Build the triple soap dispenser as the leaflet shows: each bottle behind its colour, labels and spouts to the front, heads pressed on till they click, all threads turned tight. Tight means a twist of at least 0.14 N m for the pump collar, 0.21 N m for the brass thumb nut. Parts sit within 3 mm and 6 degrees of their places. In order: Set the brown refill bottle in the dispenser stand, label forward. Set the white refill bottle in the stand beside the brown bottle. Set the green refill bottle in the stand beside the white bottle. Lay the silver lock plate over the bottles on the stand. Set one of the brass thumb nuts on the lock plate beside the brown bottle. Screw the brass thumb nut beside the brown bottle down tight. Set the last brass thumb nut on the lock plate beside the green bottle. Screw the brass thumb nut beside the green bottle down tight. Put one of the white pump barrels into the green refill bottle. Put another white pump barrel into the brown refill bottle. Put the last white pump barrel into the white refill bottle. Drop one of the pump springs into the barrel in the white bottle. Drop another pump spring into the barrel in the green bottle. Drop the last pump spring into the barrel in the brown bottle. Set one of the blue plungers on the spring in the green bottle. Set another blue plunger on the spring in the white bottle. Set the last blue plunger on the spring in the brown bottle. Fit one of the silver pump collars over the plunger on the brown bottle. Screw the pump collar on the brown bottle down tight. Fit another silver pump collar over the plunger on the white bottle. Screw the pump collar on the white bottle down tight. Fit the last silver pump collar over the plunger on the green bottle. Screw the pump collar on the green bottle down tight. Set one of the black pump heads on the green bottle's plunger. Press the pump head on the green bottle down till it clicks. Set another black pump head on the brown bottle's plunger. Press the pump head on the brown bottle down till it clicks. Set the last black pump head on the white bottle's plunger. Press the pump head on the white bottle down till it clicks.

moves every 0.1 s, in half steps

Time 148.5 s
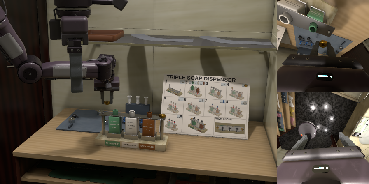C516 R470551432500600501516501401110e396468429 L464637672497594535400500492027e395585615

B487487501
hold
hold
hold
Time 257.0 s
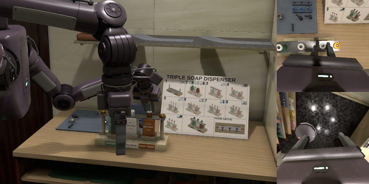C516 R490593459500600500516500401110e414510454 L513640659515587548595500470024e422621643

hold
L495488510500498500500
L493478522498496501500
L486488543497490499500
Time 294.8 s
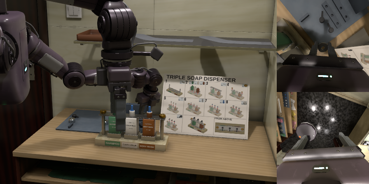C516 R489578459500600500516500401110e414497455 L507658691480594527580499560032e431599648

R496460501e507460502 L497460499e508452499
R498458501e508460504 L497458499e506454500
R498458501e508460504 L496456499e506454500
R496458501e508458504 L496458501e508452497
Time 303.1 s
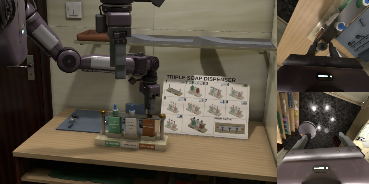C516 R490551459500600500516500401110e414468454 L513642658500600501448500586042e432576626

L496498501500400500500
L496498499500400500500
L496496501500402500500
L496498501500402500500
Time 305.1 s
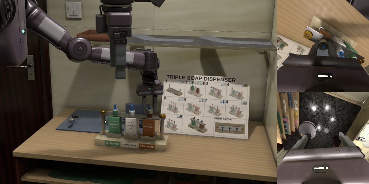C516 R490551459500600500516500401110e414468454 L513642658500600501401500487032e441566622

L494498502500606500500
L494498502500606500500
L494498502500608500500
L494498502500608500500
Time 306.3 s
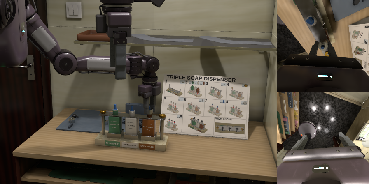C516 R490551459500600500516500401110e414468454 L513643657501600499571500570032e426580630

L493498505500606500500
L496498506500606500500
L496498506500598500500
L496498506502560499500
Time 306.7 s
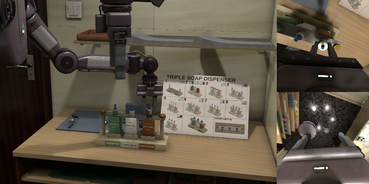C516 R490551459500600500516500401110e414468454 L513643657500600499600500502032e426579633

L496498506
L496498506500502500500
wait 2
L496498506500498500510
L496498506500498500509
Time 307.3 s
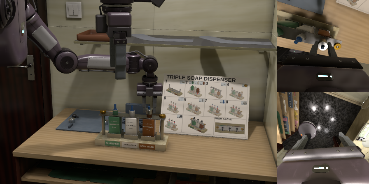C516 R490551459500600500516500401110e414468454 L513643657500600500600500498032e426579634

hold
hold
hold
hold
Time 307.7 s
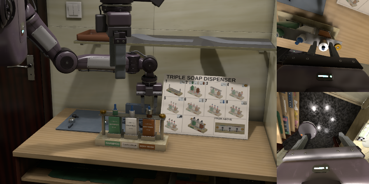C516 R489550459500600500516500401110e414468454 L512643658500600500600500498041e426579634

L498498501500490500500
L498498501500454500500
L498498501500418500500
L498498501499402498500
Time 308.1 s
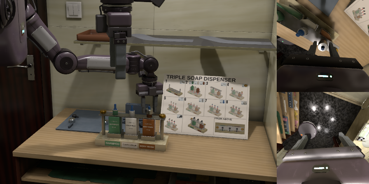C516 R490551459500600500516500401110e414468454 L513642658500600500591500541041e426580632

L498498501499398498500
L496500501500400500500
L496500501501400502500
L498500501500400500500
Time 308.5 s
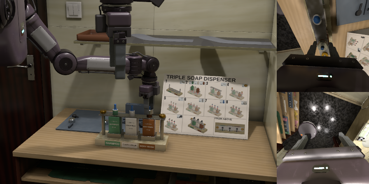C516 R490550459500600500516500401110e414468454 L513643658501600500536500593041e426580630

L498498501500400500500e523484487
L496498501500398500500
L496498501500400500500
L496498501500400500500
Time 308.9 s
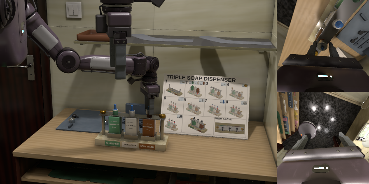C516 R490551459500600500516500401110e414467454 L513643658501600500459500591041e430577627

L497498503501398502500
L496500501501400502500
L496498501500400500500
L496498501500400500500
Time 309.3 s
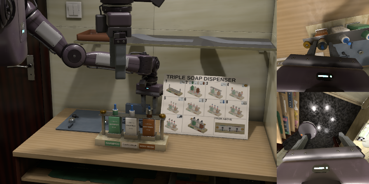C516 R490551459500600500516500401110e414467454 L513643658500600501406500535041e436572624

L497498499500400500500
L496498501500400500500
L496496501500400500500
L496496501500400500500
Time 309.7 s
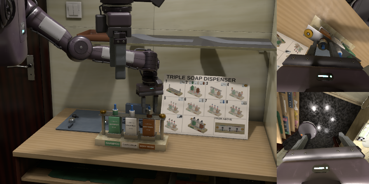C516 R490551459500600500516500401110e414467454 L513642658499600500409500459041e442566623

L496498501500400500500
L496498499500398500500
L496498499500398500500
L496498501500400500500
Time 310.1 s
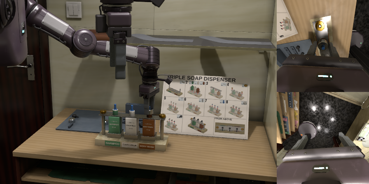C516 R490551459500600500516500401110e414467454 L513643658499600499465499406041e446560622

L496498501500406500500
L496498501500442500500
L496498501500482500500
hold
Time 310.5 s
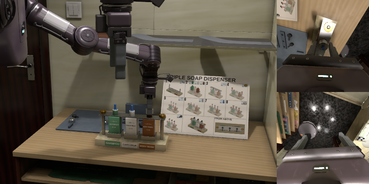C516 R490551459500600500516500401110e414467454 L513643658499600499500499400041e447558623

R496498501 L494496502500500500487
hold
L496498501
hold
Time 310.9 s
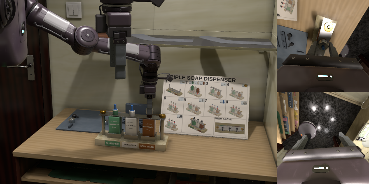C516 R490551459500600500516500401110e414467454 L513643658499600499500499400033e447557623

hold
hold
L494498502500508500500
L494498502500544500495
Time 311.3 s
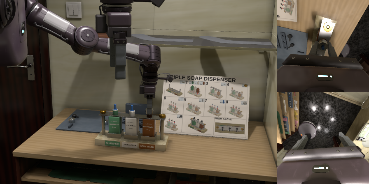C516 R490551459500600500516500401110e414467454 L513643658499600499492499400032e447558623

L495498504500582500500
L495498504500598500500
L495498504500600500500
L495498504500602500500e484524502
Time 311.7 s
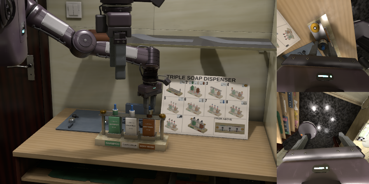C516 R490551459500600500516500401110e414467454 L513643658499600500427499432032e446561622

L495498504500602500500
L495498504500602500500
L495498504500600500500
L495498504500600500500
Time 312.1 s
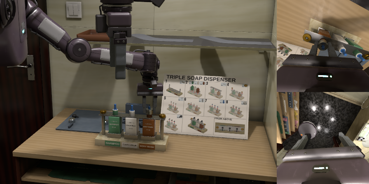C516 R490551459500600500516500401110e414467454 L513643658499600501400499503032e441567623

L495498504500600500500
L495498504500602500500
L495498504500602500500
L495498504500600500500
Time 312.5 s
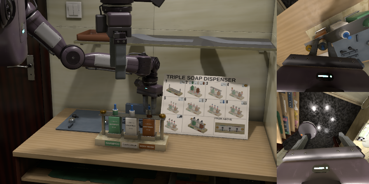C516 R490551459500600500516500401110e414467454 L513643658500600501432500573032e435574625

L495498504500600500500
L495498504500600500500
L495498504500600500500
L495498504500602500500
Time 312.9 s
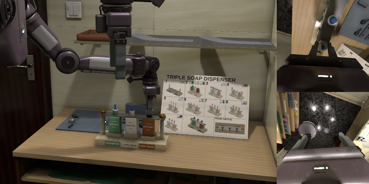C516 R490551459500600500516500401110e414467454 L513643658501600500503500600032e429578627

L495498504500602500500
L495498504500600500500
L495498504500600500500
L495498504500600500500
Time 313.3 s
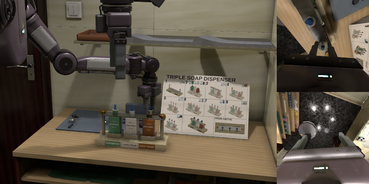C516 R490551459500600500516500401110e414467454 L513643658501600500573500569032e426580630

L495498504500600500500
L495498504500602500500
L495498504500602500500
L495498504500600500500
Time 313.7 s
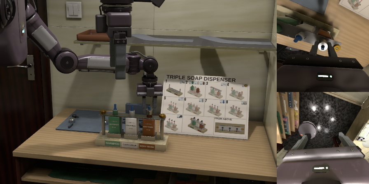C516 R490551459500600500516500401110e414467454 L513643658500600499600500497032e426579633

L495498504500600500500
L495498504500600500500e513484519
L495498504500594500500
L495498504500558500500
